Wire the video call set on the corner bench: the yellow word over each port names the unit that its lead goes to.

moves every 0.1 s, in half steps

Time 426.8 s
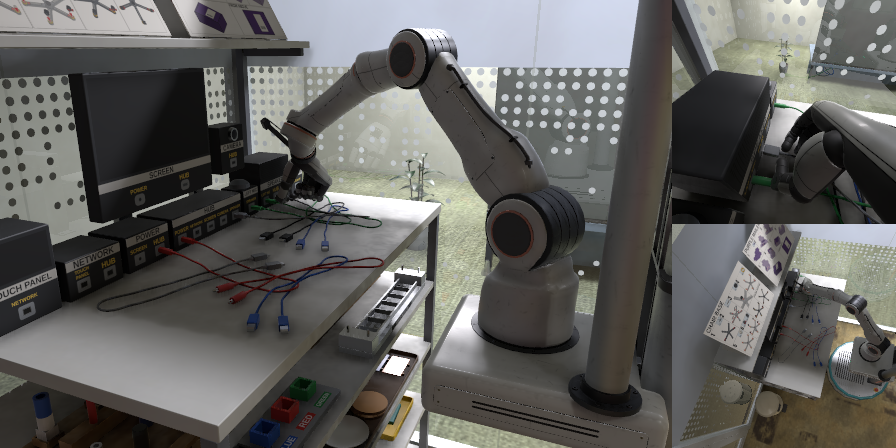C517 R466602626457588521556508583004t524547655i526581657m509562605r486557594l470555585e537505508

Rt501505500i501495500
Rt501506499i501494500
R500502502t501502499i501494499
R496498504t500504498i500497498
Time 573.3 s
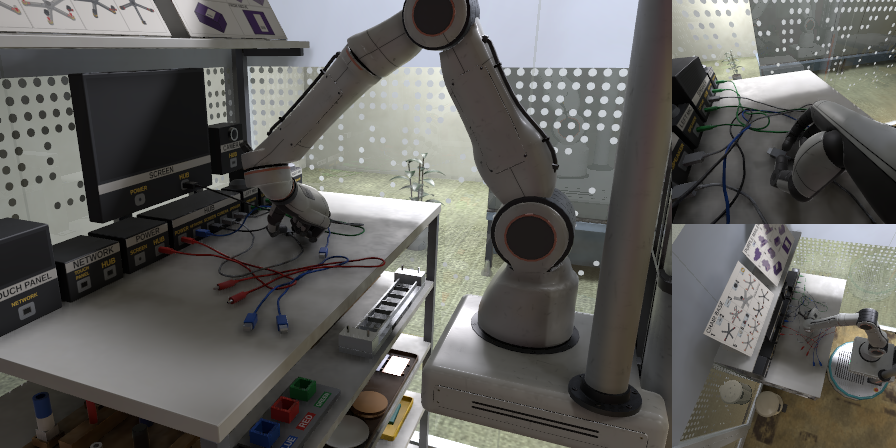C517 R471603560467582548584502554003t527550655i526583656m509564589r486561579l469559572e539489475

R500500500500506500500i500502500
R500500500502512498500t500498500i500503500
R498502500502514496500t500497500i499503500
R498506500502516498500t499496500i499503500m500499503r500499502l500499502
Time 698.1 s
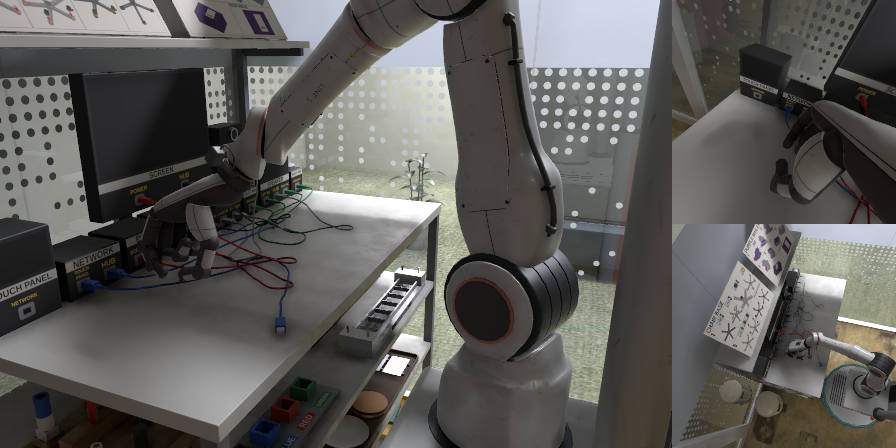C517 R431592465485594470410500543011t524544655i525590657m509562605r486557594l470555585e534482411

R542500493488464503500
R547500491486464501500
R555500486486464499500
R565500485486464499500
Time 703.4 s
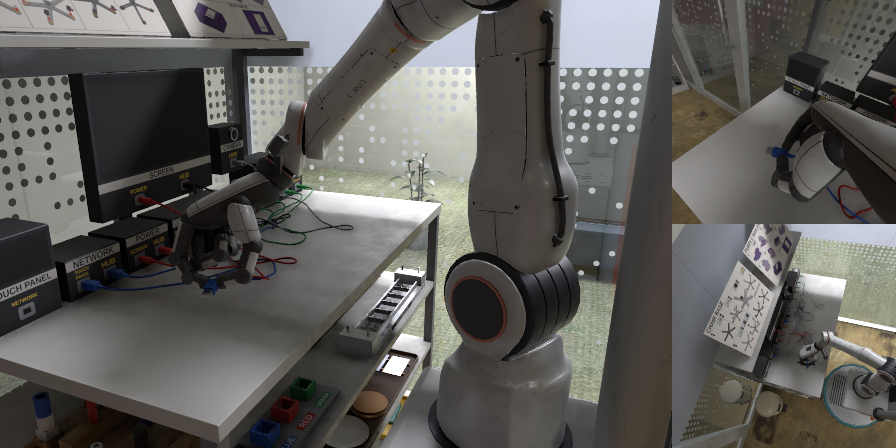C517 R451588446495591459401502517002t525550654i526582656m509564589r486560580l469559573e544479401

R442498498516538501500t502514494i503486493
R448500498514536499500
R450498497512536497500
R458498497510534497500
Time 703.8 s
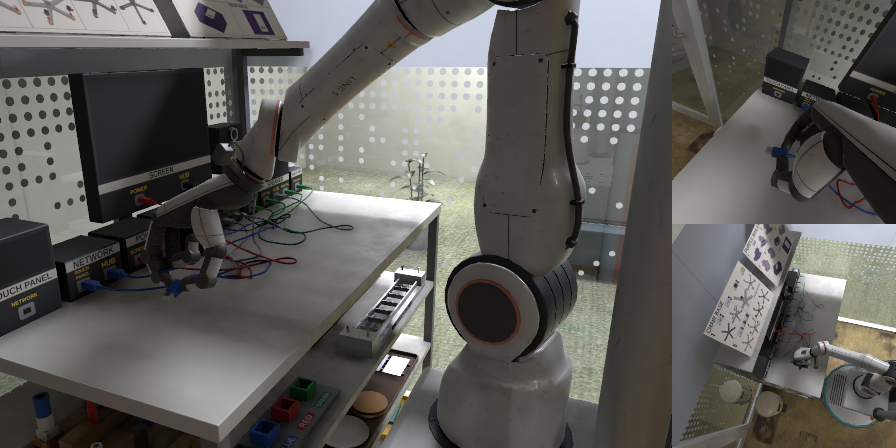C517 R437588446487595471411502545001t526550654i527582656m509564589r485561580l469559572e547479397

R464498498510530499500
R468498498508526499500
R472498498506522500500
R474498498504520500500
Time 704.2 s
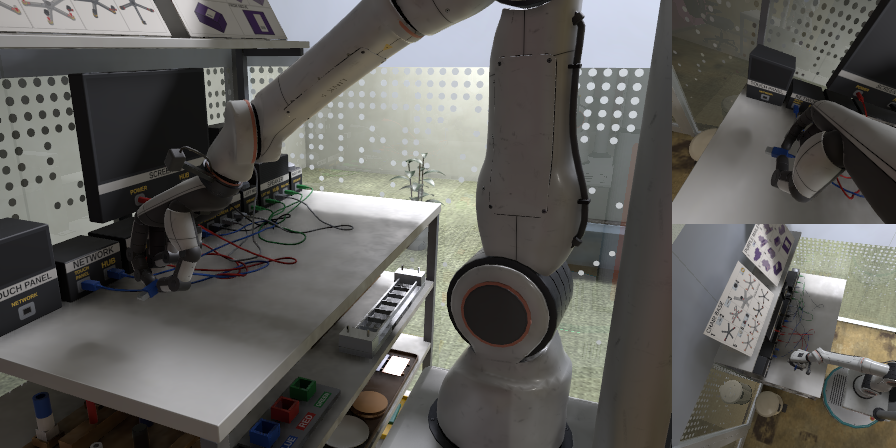C517 R431588446484596477420501561001t526550654i527582656m509564589r485561580l469559572e547479396

R476498498504520500500
R476498498504520500500
R476500498502522500500
R476500498502522500500
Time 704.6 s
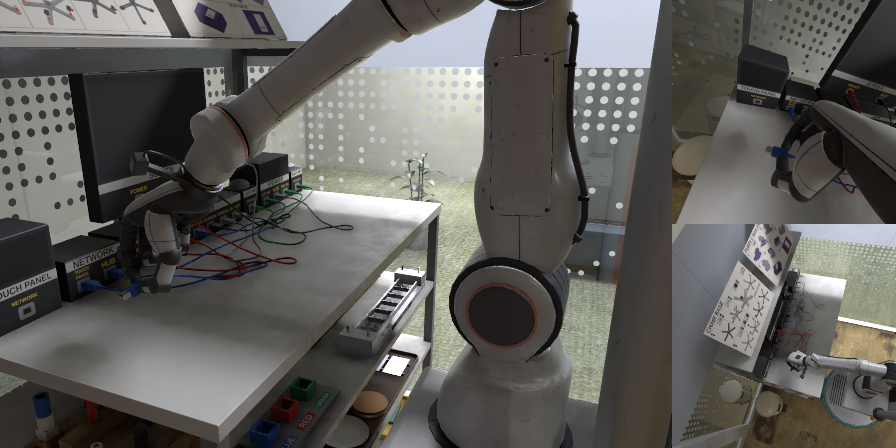C517 R424588446482597483432500573001t526550654i527582656m509564589r485561580l469559572e545479397

R476498498502522500500
R472498498500526500500
R468500498500532500500
R462498499500536500500
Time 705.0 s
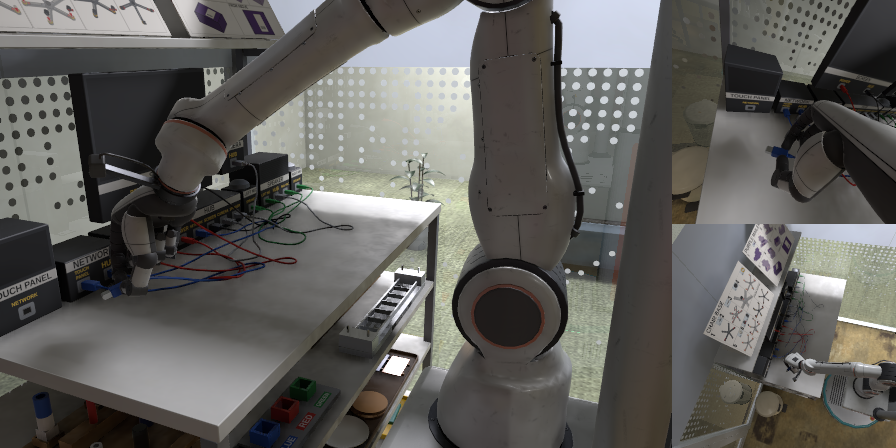C517 R418588446479597487448500585001t526550654i527582656m509564589r485561580l469559572e539480399

R460498499500538502500
R460500499500538504500
R462500497498536506500
R464500496499536508500
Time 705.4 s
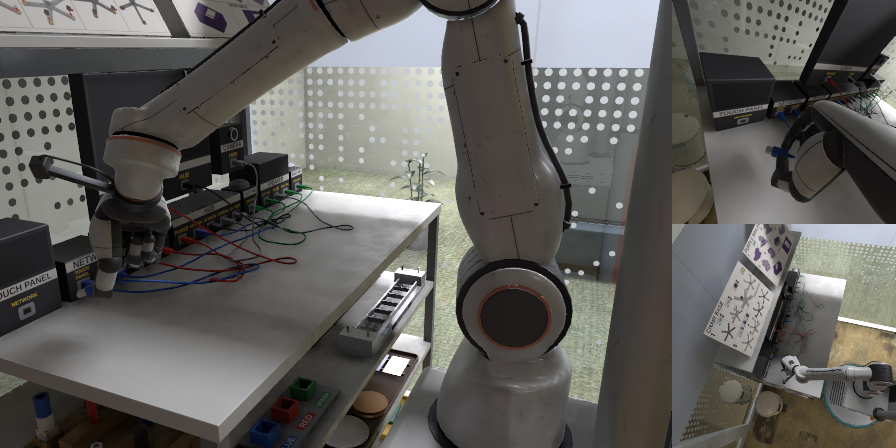C517 R409588446474596492473500596001t526550654i527582656m509564589r485561580l469559572e529481400

R464500496499536508500
R462500497501536510500
R462500497501536510500
R462502497501534512500
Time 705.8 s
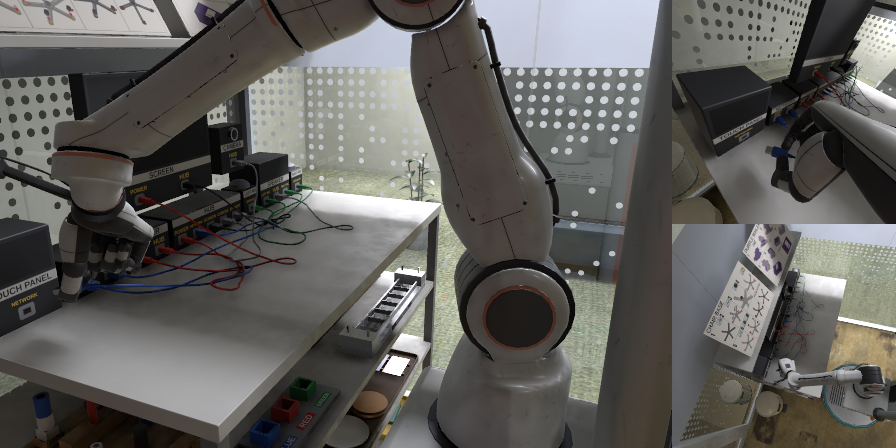C517 R400588446466594500501500600001t525550654i527582656m509564589r485561580l469559572e518484399

R460504499501534512500
R462512499501534512500
R466520500503534514500
R472532502505534514500
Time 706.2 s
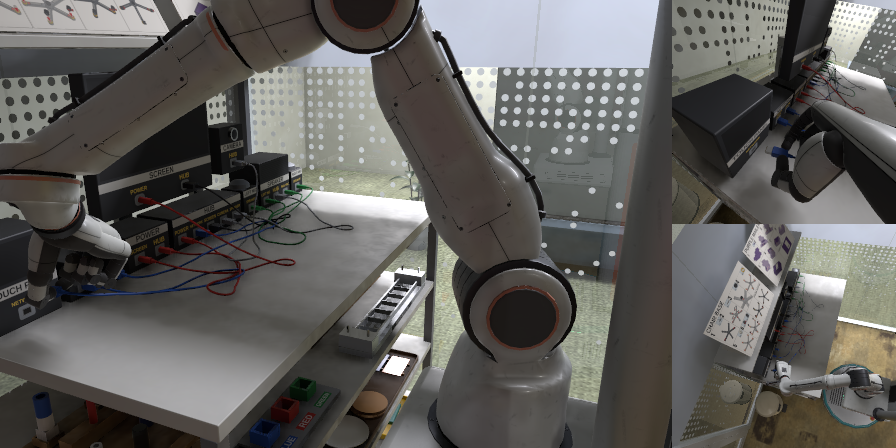C517 R391591446459590511527500596001t525550654i527582656m509564589r485561580l469559572e505490398

R478538504505534514500
R482542505505526510500
R486538507502514506500
R492524505500506504500t503514494
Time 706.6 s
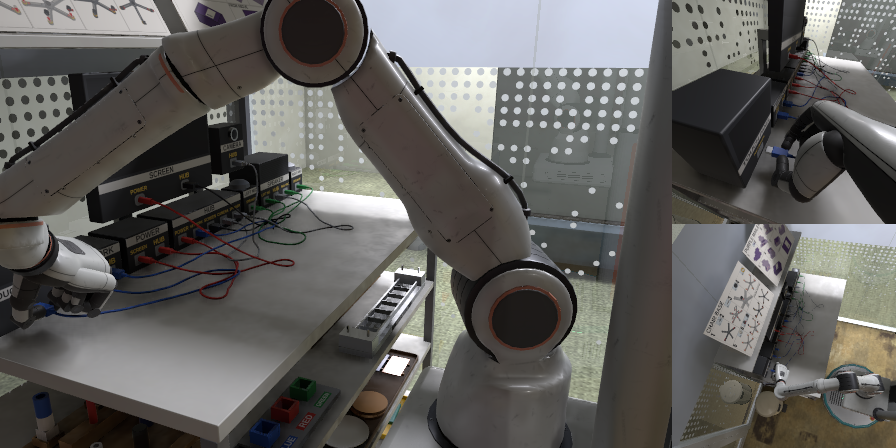C517 R386600448456587522545500589001t525550654i527582656m509564589r485561580l469559572e494498397

R498506502500502502500t503513495i501487493
Rt503511495i501488494
Rt502507498i501493497m500501499r500501499l500501499
Rt502506498i501494498
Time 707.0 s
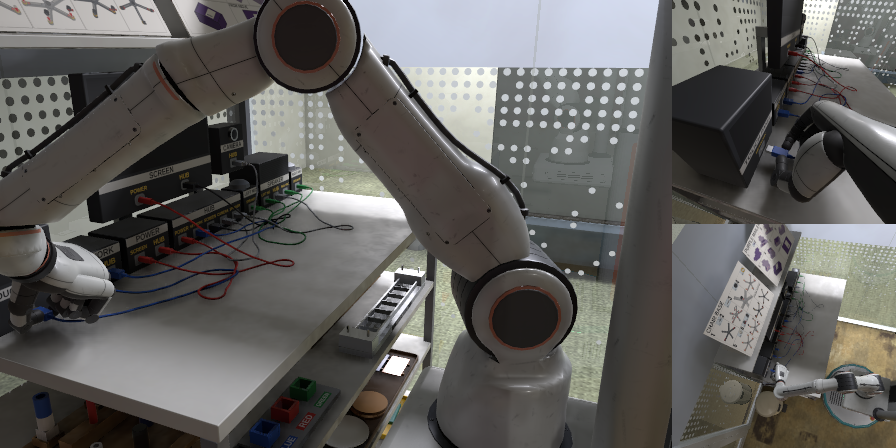C517 R385601448456587523546500589002t526550654i526582656m509564589r485561580l469560572e493498397

Rt501506498r500500499
R504498502i501494497l501499500
R504496502
hold
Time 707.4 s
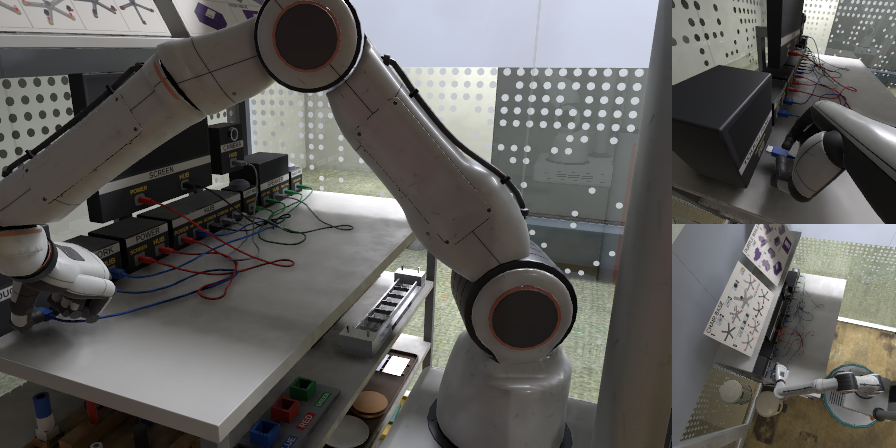C517 R385601448456587523546500589002t526550655i526582656m509565588r486561579l469559572e493498397

R502498502
hold
R502498502
R500498502500498500500
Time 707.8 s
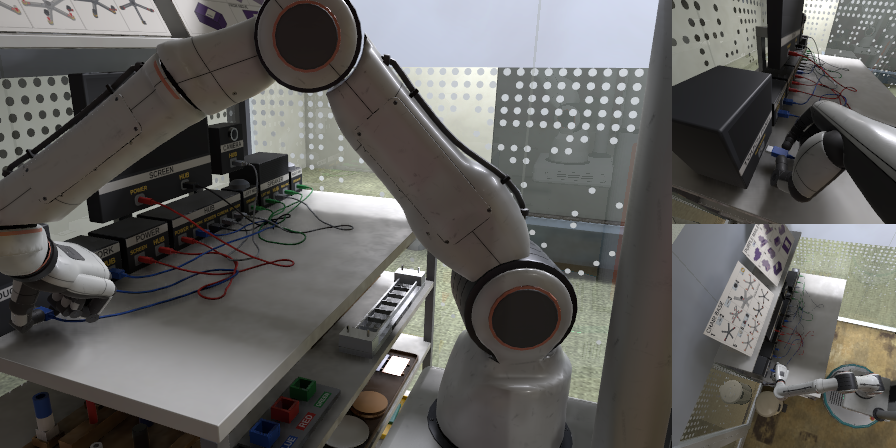C517 R385601448456587523546500589002t526550655i526582656m509565588r486561579l469559572e493498397

R498500504502492496500
R496500504504490494500
R494498504i501493497m500499501
R492498505500498500500
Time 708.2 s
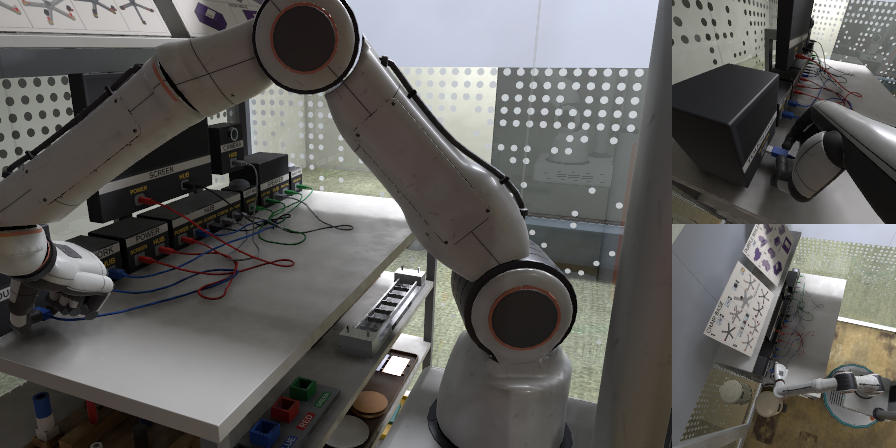C517 R384601449457588522541497591002t526549655i526582656m509564589r486561579l469559572e493499398

R492498505i501494497
R494498504
R496498502
Ri501493497
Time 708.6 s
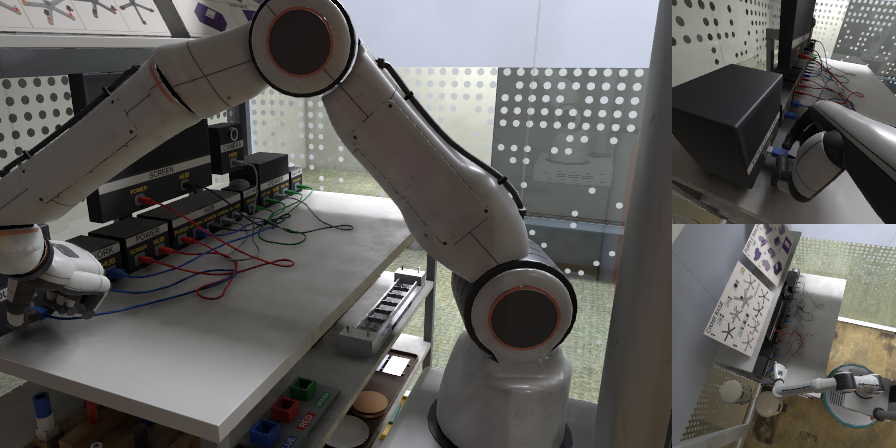C517 R383601449457588522541497591002t526550655i526582656m509564589r486561579l469559572e492499398

Rt502508497i502492496
Rt502510496i502490495
R498498502t503515493i503486492m500500501r500500501l501500501
R492498505500504500500t504523488i505478486
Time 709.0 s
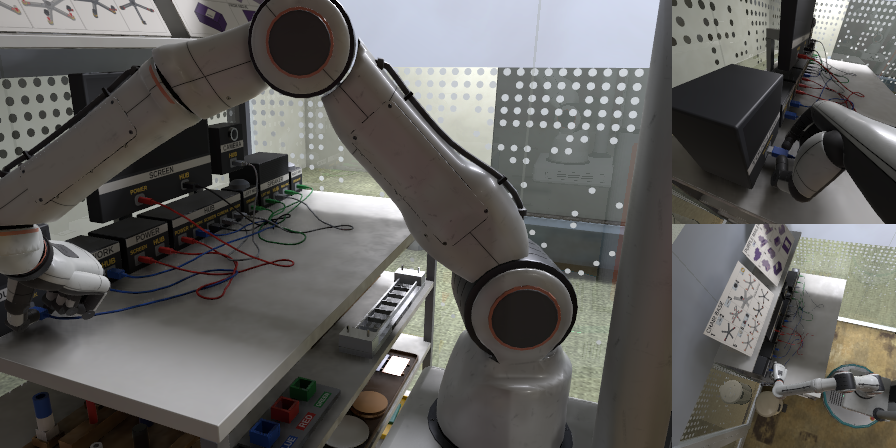C517 R383601449457588522541497591002t526550654i526582656m509564589r486561579l469559572e492499398

R488498505500510502500t504528485i505474483
R490500503505512510500t505528485i506474483
R492500505505508510500m500500499r500500499
R490496505500504500500
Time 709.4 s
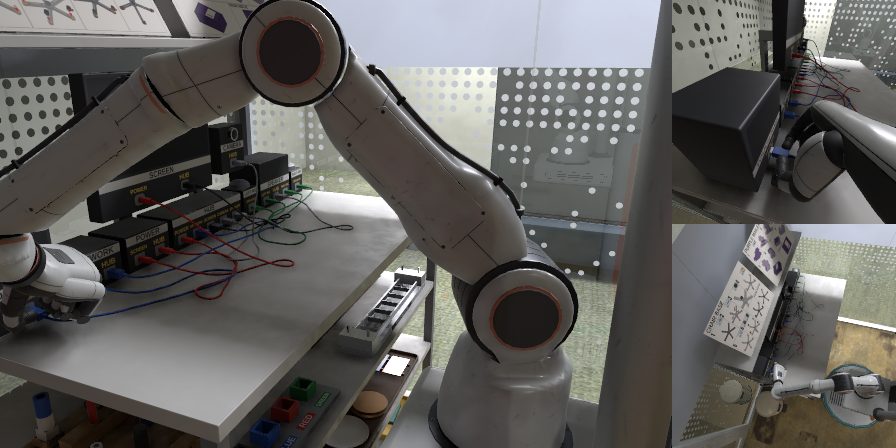C517 R381601450455585526547498588001t525550654i526582656m509564589r486561580l469559573e489502397

R488492507495502488500
R489490509493500482500
R490492507
R494496504500500502500
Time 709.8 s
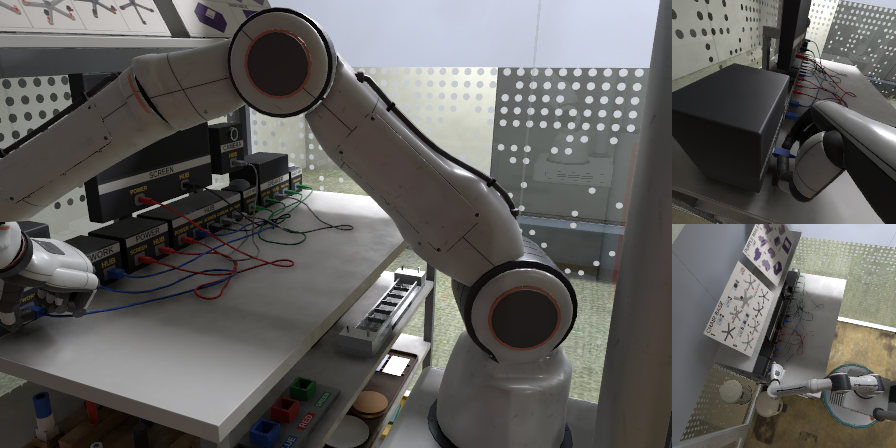C517 R380601450463590523548497588001t525550654i526582656m509564589r486561580l469559572e487504398

R494498504503500510500
R492496505503500508500
R492496507
hold
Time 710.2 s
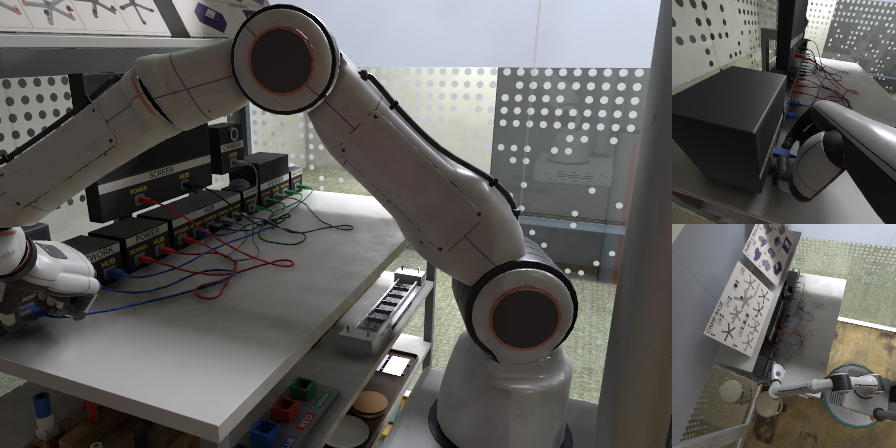C517 R380601450459588525548497588001t524550654i526582656m509564589r486561580l469559572e487503398

hold
R494496504
hold
R496496504t504517492i503483491
R500498502t501503499i501497499
R504498502t500499500i500501500
